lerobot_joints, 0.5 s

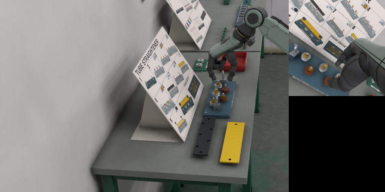R joints 13 -2 123 14 -86 -19, 530 -32 940, 2 1 -100, 99 17 2, 24, tips 19 26 149, 20 86 150, 8 52 89, -13 49 79. Torso joints 713. Base. Camera 36 1573 1749, 41 -79 -46, -91 -41 -11
{"j1.pos": 12.7, "j2.pos": -1.8, "j3.pos": 123.5, "j4.pos": 13.9, "j5.pos": -85.8, "j6.pos": -19.0, "grip.pos": 21, "thumb_x.pos": 19.3, "thumb_y.pos": 26.0, "thumb_z.pos": 149.1, "index_x.pos": 19.7, "index_y.pos": 85.8, "index_z.pos": 150.5, "middle_x.pos": 8.4, "middle_y.pos": 52.0, "middle_z.pos": 89.3, "ring_x.pos": -13.2, "ring_y.pos": 48.6, "ring_z.pos": 79.5, "t1.pos": 713.4, "forward.pos": 0.0, "left.pos": 0.0, "turn_left.pos": 0.0}

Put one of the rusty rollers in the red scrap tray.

{"j1.pos": 14.7, "j2.pos": -3.9, "j3.pos": 118.8, "j4.pos": 14.8, "j5.pos": -80.8, "j6.pos": -22.4, "grip.pos": 21, "thumb_x.pos": 19.5, "thumb_y.pos": 26.3, "thumb_z.pos": 149.2, "index_x.pos": 19.6, "index_y.pos": 86.0, "index_z.pos": 150.5, "middle_x.pos": 8.4, "middle_y.pos": 51.9, "middle_z.pos": 89.3, "ring_x.pos": -13.2, "ring_y.pos": 48.7, "ring_z.pos": 79.1, "t1.pos": 713.4, "forward.pos": 0.2, "left.pos": 0.0, "turn_left.pos": 0.0}
